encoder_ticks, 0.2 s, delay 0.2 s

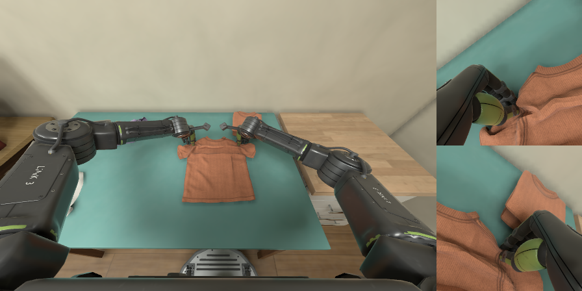R joints 65 24 -77 75 35 -65 64, 623 -107 816, 0 5 -100, 99 -11 0, 0, tips 16 39 125, 20 52 126, 4 48 126, -12 47 121, -28 49 109. L joints 84 27 -109 78 50 -51 80, 621 133 816, 1 -5 -100, -99 -11 0, 0, tips 16 -39 125, 21 -53 126, 5 -50 127, -12 -47 122, -28 -49 109. Torso joints 402. Base. Head 0 48. Camera 102 0 1369, 67 0 -74, 0 -100 0
2784,2319,1177,2906,2451,1304,2782,0,16,39,125,20,52,126,4,48,126,-12,47,121,-28,49,109,3007,2356,804,2933,2620,1473,2956,0,16,-39,125,21,-53,126,5,-50,127,-12,-47,122,-28,-49,109,402,0,0,2048,2050,2593

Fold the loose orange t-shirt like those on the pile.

2786,2332,1181,2931,2458,1295,2779,0,17,59,117,20,39,122,4,43,123,-12,47,121,-28,50,109,3015,2367,807,2954,2628,1464,2950,0,17,-60,117,20,-41,121,5,-42,123,-12,-46,122,-28,-49,109,402,0,0,2048,2051,2593
